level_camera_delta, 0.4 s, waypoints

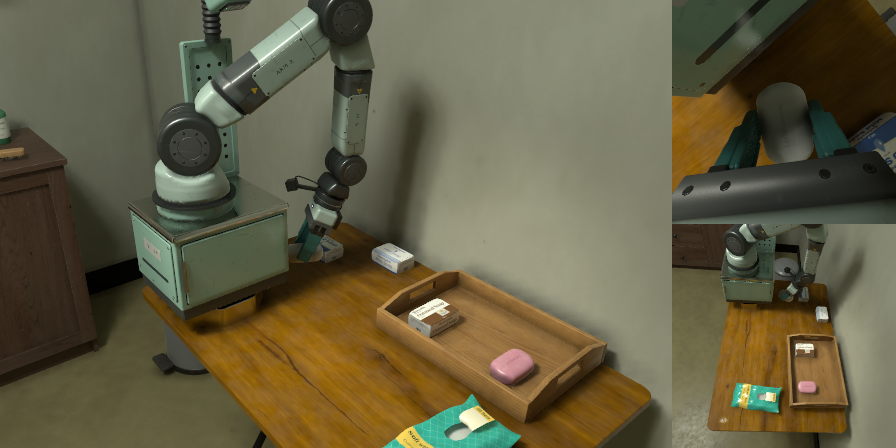R -70 650 1212, -43 90 -7, -17 0 99, 55. Camera 731, 0 43 90, 100 -1 0

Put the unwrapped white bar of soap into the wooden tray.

R614478410500479501497
